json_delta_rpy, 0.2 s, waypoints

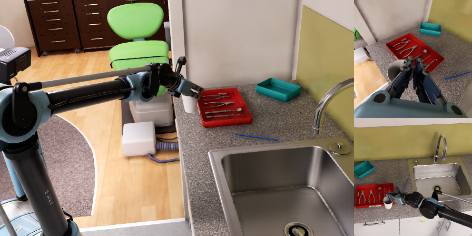R 205 688 151, -2 82 -58, 99 -7 -13, 9. Camera 1026 -324 752, -59 65 -48, 76 65 -6

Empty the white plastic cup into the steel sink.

{"arm": {"position": {"x": 52.3, "y": -25.9, "z": 0.7}, "rotation": {"roll": 0.0, "pitch": 0.1, "yaw": -5.5}, "grip": 0.05}}
